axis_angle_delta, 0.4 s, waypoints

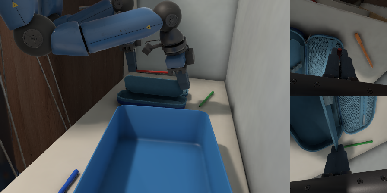R 567 -4 77, 31 32 -90, 12 92 37, 2. L 386 140 80, 17 1 -98, 7 100 2, 8. Base. Camera 506 -757 317, -7 93 -36, 99 9 4

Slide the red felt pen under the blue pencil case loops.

right position: 0.0 0.0 -0.1; rotation: 0.14 0.11 -0.98 0.5; gripper: 0.0
left position: -7.2 -5.5 -0.3; rotation: -0.29 0.48 -0.83 4.2; gripper: 0.0
base: 0.0 0.0 0.0
